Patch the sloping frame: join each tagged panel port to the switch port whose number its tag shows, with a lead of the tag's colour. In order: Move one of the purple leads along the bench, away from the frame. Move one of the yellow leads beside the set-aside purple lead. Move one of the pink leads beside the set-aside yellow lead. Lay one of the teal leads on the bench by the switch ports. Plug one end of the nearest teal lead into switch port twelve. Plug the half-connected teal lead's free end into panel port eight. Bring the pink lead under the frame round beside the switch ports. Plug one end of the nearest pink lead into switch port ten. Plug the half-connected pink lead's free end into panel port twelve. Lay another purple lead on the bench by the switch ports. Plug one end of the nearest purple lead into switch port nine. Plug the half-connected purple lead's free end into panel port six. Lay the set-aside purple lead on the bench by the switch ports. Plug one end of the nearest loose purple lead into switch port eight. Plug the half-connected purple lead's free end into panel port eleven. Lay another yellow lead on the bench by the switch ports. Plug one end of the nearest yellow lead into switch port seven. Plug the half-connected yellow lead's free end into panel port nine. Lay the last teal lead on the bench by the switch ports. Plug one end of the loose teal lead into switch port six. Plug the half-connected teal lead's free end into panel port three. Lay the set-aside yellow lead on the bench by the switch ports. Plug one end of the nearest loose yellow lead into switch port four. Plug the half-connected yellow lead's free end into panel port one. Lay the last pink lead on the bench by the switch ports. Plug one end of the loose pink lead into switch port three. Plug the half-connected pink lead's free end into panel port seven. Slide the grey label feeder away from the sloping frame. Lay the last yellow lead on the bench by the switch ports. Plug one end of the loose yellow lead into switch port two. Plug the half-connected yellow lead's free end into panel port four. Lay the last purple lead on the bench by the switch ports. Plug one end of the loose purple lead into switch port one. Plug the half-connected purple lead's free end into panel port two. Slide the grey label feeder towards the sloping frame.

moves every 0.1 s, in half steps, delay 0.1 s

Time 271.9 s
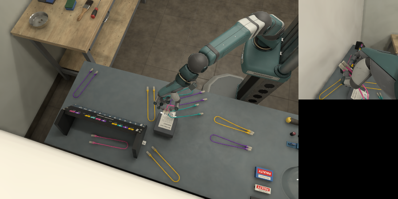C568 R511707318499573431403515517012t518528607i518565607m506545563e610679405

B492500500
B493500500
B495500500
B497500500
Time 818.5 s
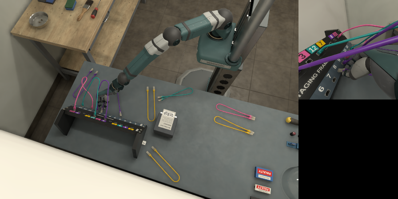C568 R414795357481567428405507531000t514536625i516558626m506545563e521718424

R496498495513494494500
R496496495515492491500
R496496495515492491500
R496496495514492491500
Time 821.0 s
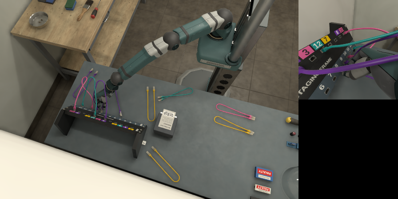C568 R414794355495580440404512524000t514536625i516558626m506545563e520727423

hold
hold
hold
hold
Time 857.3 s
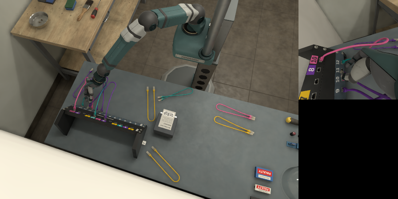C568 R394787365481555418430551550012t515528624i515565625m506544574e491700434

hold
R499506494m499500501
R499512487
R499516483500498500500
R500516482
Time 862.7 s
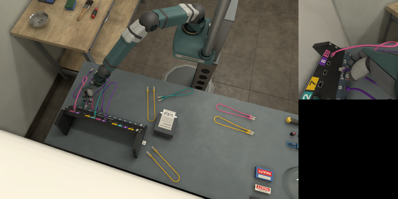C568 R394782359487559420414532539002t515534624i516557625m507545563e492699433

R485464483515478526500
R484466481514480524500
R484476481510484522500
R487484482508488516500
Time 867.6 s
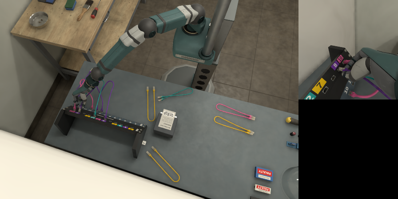C568 R387777352491571430402507520002t515534624i516557625m507544562e489708430

hold
R502502495
hold
R504500494
hold
hold
R502502495
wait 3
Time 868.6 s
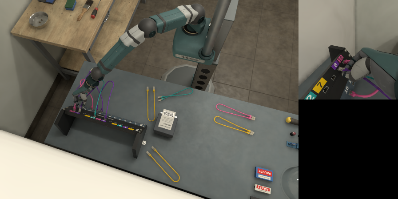C568 R387777352491571430402508520002t515534624i516557625m507544562e489708430

hold
R502502495
R504502494
hold
R502502495
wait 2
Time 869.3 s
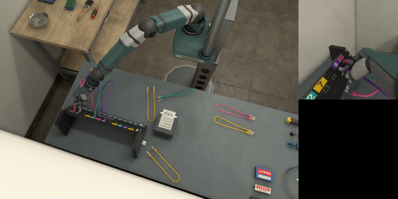C568 R387778351491571430402508520002t514534624i516557625m507544562e489708430

hold
R497502495503498496500
R495502494508496494500
R495500494510496493500
R497500495510496493500
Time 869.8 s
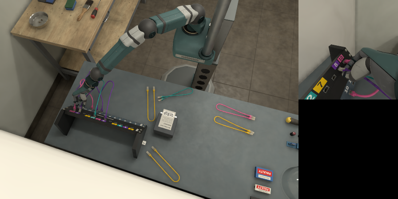C568 R387777351493573432402509520002t514534624i516557625m507544562e489710430

R499500494508496494500
R498500492508496494500
R498500490507496497500
R498500490505496497500
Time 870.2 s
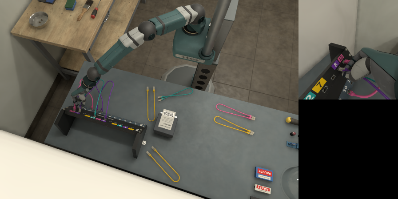C568 R387777352498577437402512518002t514534624i516557625m507544562e488713429

R499502489
R501502488
R500502487502498499500
hold
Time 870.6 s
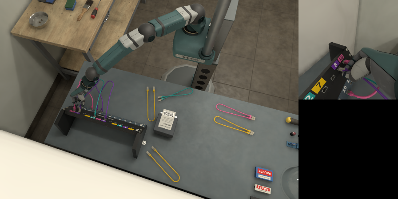C568 R386777352499579438402513517002t514534624i516556625m507544562e487716429

R500502487
hold
hold
hold
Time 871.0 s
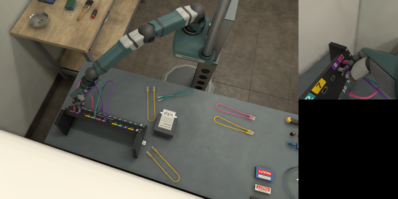C568 R386777351500579438402513517002t514533624i516556625m507544562e487717429

hold
R503502488
R505502487
hold
R507502488
hold
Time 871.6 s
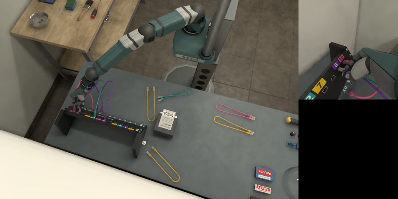C568 R386777351500579438402513517002t514533624i516556625m507544562e487717429

R506504489
hold
hold
hold
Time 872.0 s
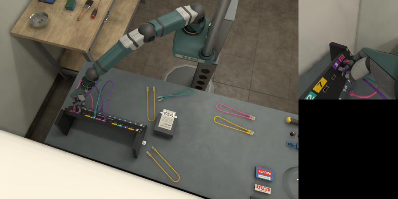C568 R387777351500579438402513517002t514533624i516556625m507544562e488716429

hold
R505502491
R506504493
hold
hold
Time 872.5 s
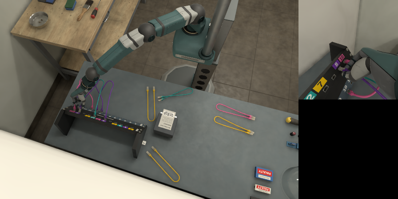C568 R387777351500579438402513517002t515533624i516556625m507544562e488715429

R504506489
hold
hold
hold
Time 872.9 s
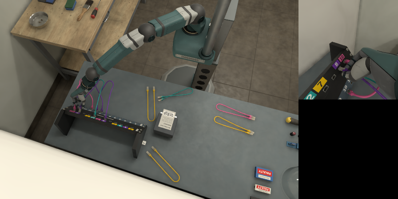C568 R387777351500579438402513517002t515533624i516556625m507544562e488716429

R503504492
R502504495
R503504496
R503502496
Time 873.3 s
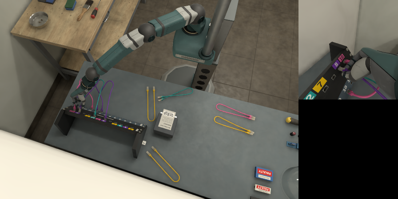C568 R387777351500579438402513517002t515533624i516556625m507544562e488716429

hold
R501504497
hold
hold
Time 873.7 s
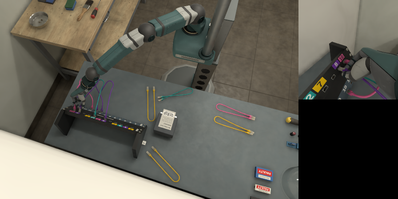C568 R387777351500579439402513517002t515533624i516556625m507544562e488715429

hold
R500504496498502496500
R501502497499504494500
R501502497499504494500
hold
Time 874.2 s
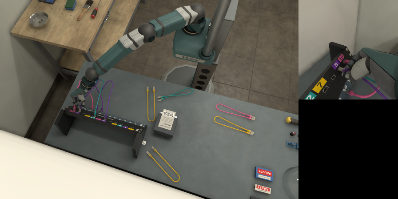C568 R387777351500579438403514518002t515533624i516556625m507544562e488716429

R500504496
R500506496499500498500
R502506495
R502506495
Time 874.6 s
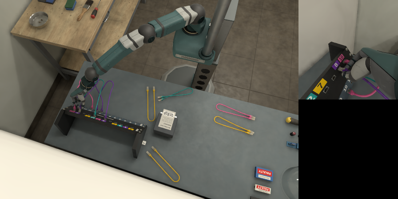C568 R386777351500578438403516519002t515533624i516556625m507544562e487717429

hold
hold
hold
R502506495
R504506494
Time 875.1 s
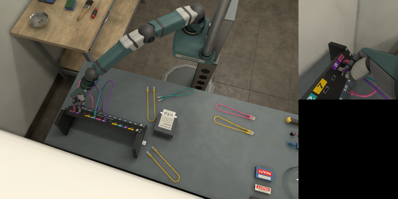C568 R386777351500578438403516519002t515533624i516556625m507544562e487717429

hold
R505506491
hold
R505506491
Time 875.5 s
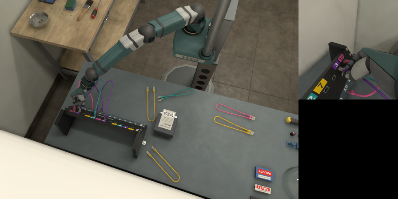C568 R387777351500578437403516519002t515533624i516556625m507544562e487717429

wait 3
R505506491
R506504490
hold
R506504490
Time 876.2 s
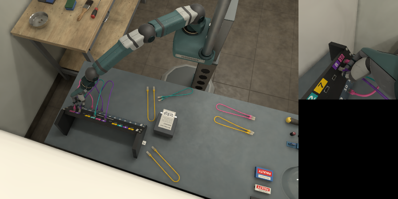C568 R387777351500578437403516519002t515533624i516556625m507544562e488716429

R506506490
R507506488501498497500
hold
hold
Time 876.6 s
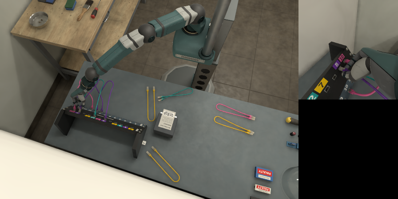C568 R387777351501578438403516519002t515533624i516557625m507544562e488716429

R506506489
hold
hold
R506506490503496501500
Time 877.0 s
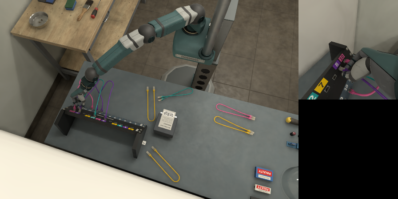C568 R387777351501578438403516519002t515533624i516557625m507544562e488717429

R505504491504494503500
R505502491505492502500
R504502489505492502500
R504502489505492502500
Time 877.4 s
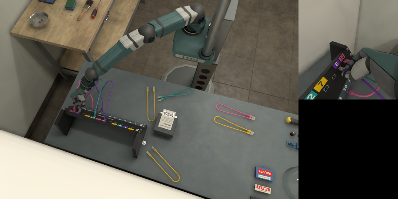C568 R387777351501579439402514517002t515533624i516557625m507544562e488717429

R504502489504494500500
R503504488504496498500
R505504487502496499500
hold
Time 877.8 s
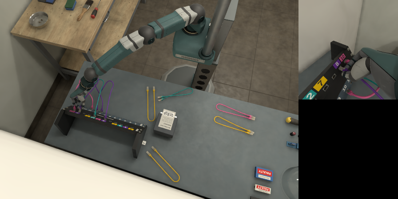C568 R387777350502581442402513514002t515533624i516557625m507544562e487720428

hold
hold
R505504491496500502500
R505504491492502506500
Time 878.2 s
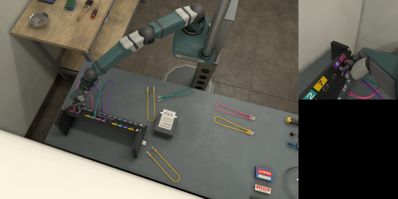C568 R387777350502581442402513514002t515533624i516557625m507544562e487720428

R506504493488504508500
R506504493488504508500
R504506494488504508500
R504504494488504508500
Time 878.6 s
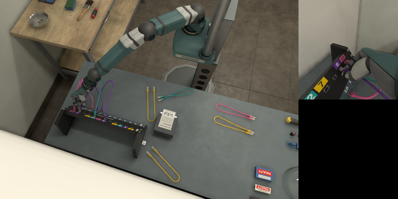C568 R387777350496576435402508516002t515533624i516557625m507544562e488713429

R505504496486504509500
R505504496488504508500
R503504496492502506500
R502502495496500502500
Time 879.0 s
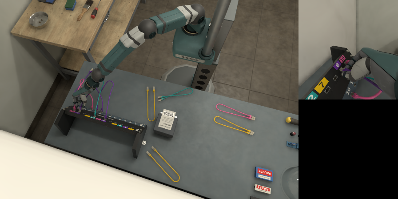C568 R387778350489570429402504519002t515534624i516557625m507544562e489709429

hold
hold
R500500500500500500500
hold
